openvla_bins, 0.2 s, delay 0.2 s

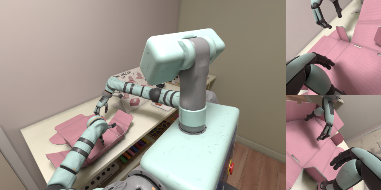R -260 117 911, -10 83 55, -66 36 -66, 39, tips 12 14 105, 17 66 106, 3 65 105. L -245 246 793, 8 84 54, 68 35 -64, 75, tips 13 4 104, 18 -83 105, 4 -84 105. Base. Camera 632, 0 -88 -47

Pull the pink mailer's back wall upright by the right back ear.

127 137 133 128 129 128 77 128 129 128 128 127 128 128 126 128 126 136 132 128 130 129 237 128 128 128 128 128 128 128 128 128 128 128 128
